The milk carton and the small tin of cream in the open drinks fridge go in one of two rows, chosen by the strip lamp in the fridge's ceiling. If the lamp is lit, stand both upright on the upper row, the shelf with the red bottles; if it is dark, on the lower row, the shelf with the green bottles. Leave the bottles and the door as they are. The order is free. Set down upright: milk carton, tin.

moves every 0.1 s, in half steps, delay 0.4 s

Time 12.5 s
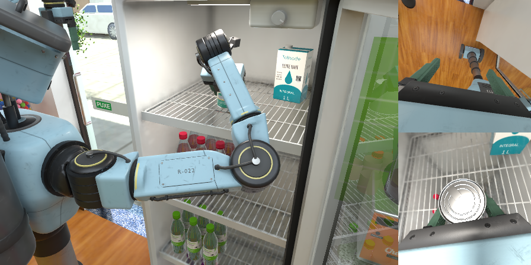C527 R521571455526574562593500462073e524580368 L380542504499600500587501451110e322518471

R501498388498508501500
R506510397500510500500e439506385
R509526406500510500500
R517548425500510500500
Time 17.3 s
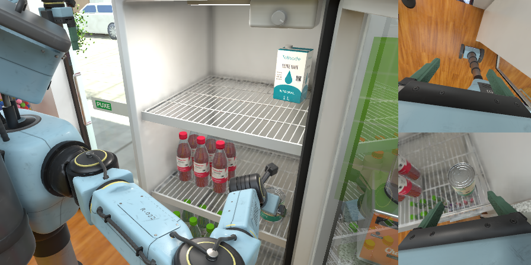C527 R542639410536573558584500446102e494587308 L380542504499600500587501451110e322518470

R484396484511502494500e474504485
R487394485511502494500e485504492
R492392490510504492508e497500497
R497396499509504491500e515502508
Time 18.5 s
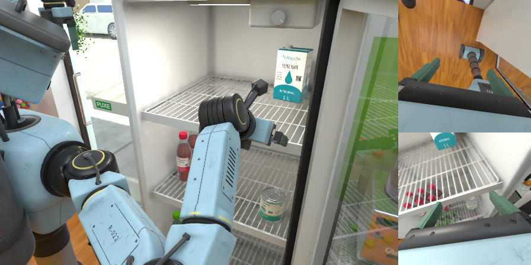C527 R536578406548554569582500442110e491585306 L380542504499600500587501451110e322518470

R545482597512502492500
R545480597511502490500
R542476596511502490500
R540470596513502489500
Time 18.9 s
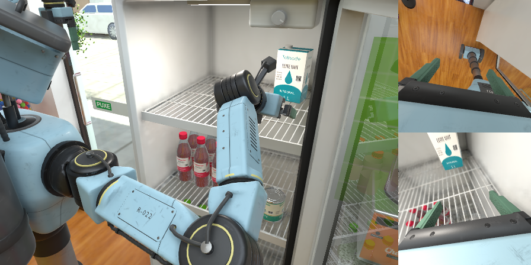C527 R546570425551547572582500442110e507581321 L380542504499600500587501451110e322518470

R533466588513504489500e526498586
R520476554508502493500
hold
hold
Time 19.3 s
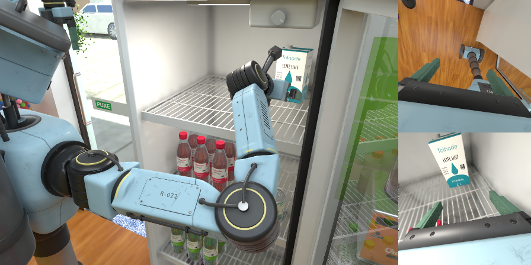C527 R555566446554538575581500441110e518582340 L380542504499600500587501451110e322518470

hold
hold
hold
R501500502
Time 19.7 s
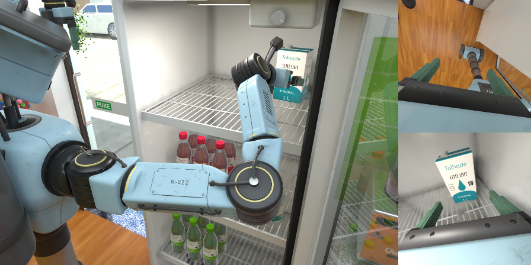C527 R560561459557531576580500440110e522582352 L380542504499600500587501451110e322518470

R501500502
hold
hold
hold
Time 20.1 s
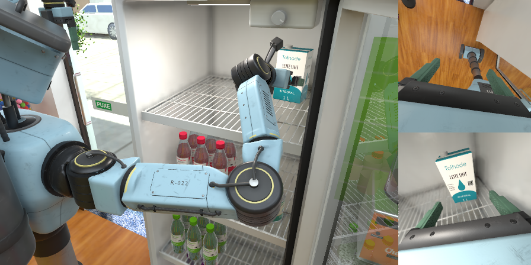C527 R560561458557531576580500440110e522582352 L380542504499600500587501451110e322518470

R520498540
R539494578501502502500
R550496593
R554498585
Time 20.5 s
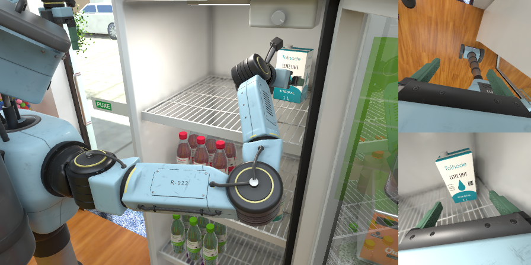C527 R560561458557530576580500440110e522582352 L380542504499600500587501451110e322518470

R551500570
R544500557
R536502545
R529504537
